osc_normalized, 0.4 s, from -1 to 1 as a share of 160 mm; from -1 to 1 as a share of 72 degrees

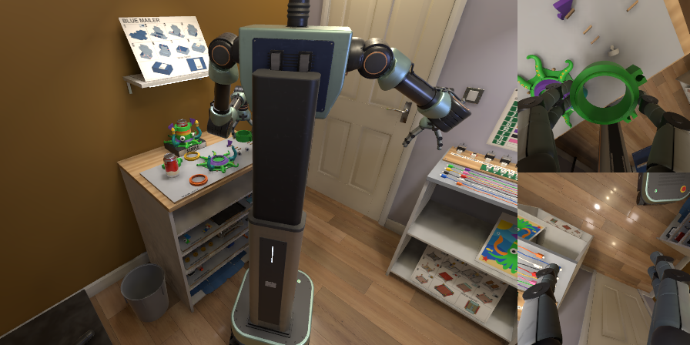R 424 -591 1078, 0 0 -100, 0 100 0, 126, tips 0 -75 146, 12 74 147, -12 74 147. L 459 305 1011, 1 0 -100, 33 -95 0, 85, tips 0 53 145, 12 -48 146, -12 -49 147. Base. Camera -841 -108 1625, 82 20 -54, 25 -97 1

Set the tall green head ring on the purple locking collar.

[0.000, 0.000, 0.000, 0.000, 0.000, 0.000, -1.00, 0.000, 0.000, 0.000, 0.000, 0.000, 0.000, 0.000, 0.000, 0.000, -0.459, 0.421, -0.018, 0.004, 0.003, -0.450, -0.11, 0.000, 0.000, 0.000, 0.000, 0.000, 0.000, 0.000, 0.000, 0.000, 0.000, 0.000, 0.000]
